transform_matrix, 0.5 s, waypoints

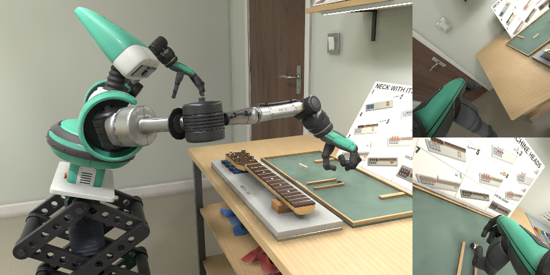R 717 -357 45, 0 0 -100, 94 -34 0, 12, tips 18 28 107, 18 66 108, 7 44 74, -10 40 66, -21 39 60. L 403 230 224, 0 0 -100, -100 0 0, 96, tips 15 12 123, 21 -106 124, 4 -106 125, -13 -107 122, -28 -104 102. Base. Camera 88 -1277 432, 24 94 -25, 97 -26 -5
right matrix: 0.338 0.941 0.003 0.717 0.941 -0.338 0.002 -0.357 0.003 0.002 -1.000 0.045; gripper: 0.012; thumb: 0.018 0.028 0.107; index: 0.018 0.066 0.108; middle: 0.007 0.044 0.074; ring: -0.010 0.040 0.066; little: -0.021 0.039 0.060
left matrix: 0.002 -1.000 0.001 0.403 -1.000 -0.002 0.003 0.230 -0.003 -0.001 -1.000 0.224; gripper: 0.096; thumb: 0.015 0.012 0.123; index: 0.021 -0.106 0.124; middle: 0.004 -0.106 0.125; ring: -0.013 -0.107 0.122; little: -0.028 -0.104 0.102
base: 0.000 0.000 0.000

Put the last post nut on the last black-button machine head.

right matrix: 0.338 0.941 0.003 0.717 0.941 -0.338 0.001 -0.358 0.002 0.002 -1.000 0.014; ring: -0.010 0.041 0.066
left matrix: 0.002 -1.000 0.000 0.403 -1.000 -0.002 0.003 0.230 -0.003 0.000 -1.000 0.224
